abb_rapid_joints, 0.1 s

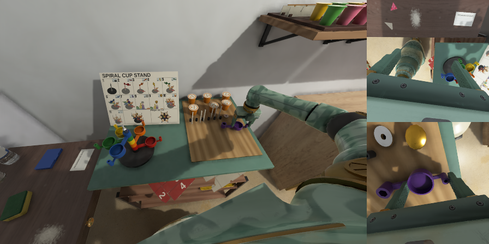R joints 42 67 -50 83 101 -93 -119, 432 -500 44, 0 -1 -100, -39 -92 0, 83. L joints 112 78 -83 116 -130 141 -131, 361 386 347, 0 0 -100, 89 -45 0, 110. Torso joints 382. Base. Camera 125 -29 577, 62 -24 -75, -36 -93 0
T_ROB_R: MoveAbsJ [42.0,67.5,-49.7,82.8,100.5,-92.7,-119.3], vmax, fine, tool0;
T_ROB_R: g_MoveTo 83.1;
T_ROB_L: MoveAbsJ [112.3,78.4,-83.3,116.5,-130.1,140.6,-130.7], vmax, fine, tool0;
T_ROB_L: g_MoveTo 110.0;
Set_torso [381.9];
Set_base [0.0,0.0,0.0];

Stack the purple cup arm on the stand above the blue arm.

T_ROB_R: MoveAbsJ [45.3,68.9,-50.4,90.8,104.0,-99.2,-107.9], vmax, fine, tool0;
T_ROB_R: g_MoveTo 76.3;
T_ROB_L: MoveAbsJ [112.3,78.4,-83.3,116.4,-130.1,140.5,-130.7], vmax, fine, tool0;
